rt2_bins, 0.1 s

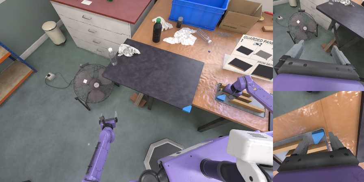R 347 -496 917, 0 1 -100, 79 61 0, 69. L 518 377 905, 82 -14 -56, -16 -99 0, 94. Base. Camera 192 238 1823, 43 -12 -90, -33 -94 -4

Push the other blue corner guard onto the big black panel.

0 128 128 128 128 128 128 68 128 128 128 128 128 128 0 128 128 128
